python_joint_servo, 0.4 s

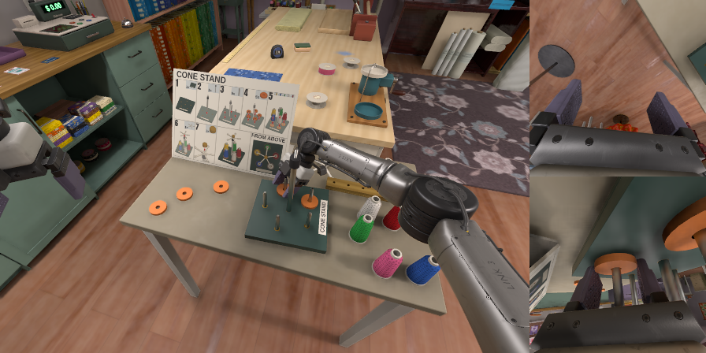R joints 77 33 -86 52 -64 77 -86, 663 -247 45, -8 53 -85, -99 -15 0, 51. L joints 118 38 -102 87 112 -97 49, 556 217 334, 0 0 -100, 0 -100 0, 94. Torso joints 578. Base. Head -20 47. Camera 235 -27 607, 64 -23 -73, -34 -94 0
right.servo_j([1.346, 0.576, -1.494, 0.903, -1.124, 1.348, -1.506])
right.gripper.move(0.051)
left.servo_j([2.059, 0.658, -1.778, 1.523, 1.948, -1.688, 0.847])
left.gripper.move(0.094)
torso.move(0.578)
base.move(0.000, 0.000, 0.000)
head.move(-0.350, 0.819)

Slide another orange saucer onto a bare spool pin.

right.servo_j([1.340, 0.573, -1.494, 0.896, -1.126, 1.344, -1.513])
right.gripper.move(0.066)
head.move(-0.348, 0.820)
